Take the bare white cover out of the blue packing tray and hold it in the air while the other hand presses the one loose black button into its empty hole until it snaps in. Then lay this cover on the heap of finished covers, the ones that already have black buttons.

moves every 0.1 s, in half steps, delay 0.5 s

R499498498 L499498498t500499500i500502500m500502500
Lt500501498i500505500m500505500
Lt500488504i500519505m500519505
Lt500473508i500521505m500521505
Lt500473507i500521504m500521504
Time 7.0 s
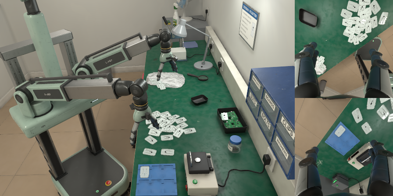C533 R482683460500600500573500568126t500425646i512574647m488574647e459627471 L516671581500600500427500432126t500575645i512426647m488426647e493618582

R498498501 Lt500473505i500514501m500521502
Lt500473502i500510500m500521501
Lt500475500i500508499m500518500
Lt500482498i500507498m500513498
Lt500487497i500507498m500508498
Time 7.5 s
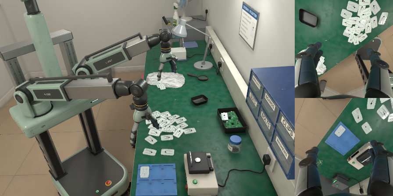C533 R482683460500600500573500568126t500425646i512574647m488574647e459627470 L516671581500600500427500432107t500565649i512440650m488440650e493618582

Lt500489496i500506498m500506498
Lt500489495i500507498m500506497
Lt500490495i500507498m500506497
Lt500494496i500505498m500505497
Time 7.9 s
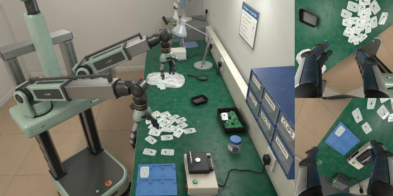C533 R482683460500600500573500568126t500425646i512574647m488574647e459627471 L516671581500600500427500432054t500531654i512456651m488465652e493618582

hold
hold
hold
hold
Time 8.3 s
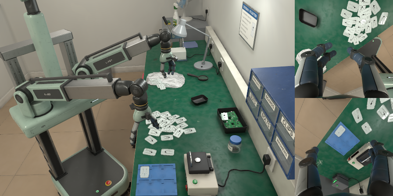C533 R482683460500600500573500568126t500425646i512574647m488574647e459627471 L516671581500600500427500432029t500515649i512464649m488474649e493618582

L497496499
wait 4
R499502498 L497500499
R499512498e500514500 L497510499e500512500
R499528498e500528500 L497526499e498528501
R498544501e500546500 L500544500e500546500
R498560501e500560500 L500558500e500560500
R498568501e500568500 L500568500e500568500
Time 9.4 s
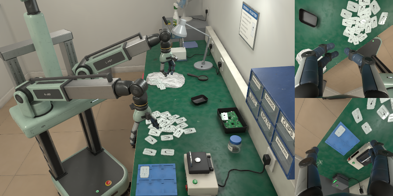C533 R482683460500600500573500568126t500425646i512574647m488574647e459627471 L516671581500600500427500432018t500509645i512469647m488479647e492618582

R500564500e500564500 L499564498e500564500
R499556498e500558500 L497556499e498558501
R499556498e500558500 L497554499e500558500
R497556499e500558500 L497556499e499560498
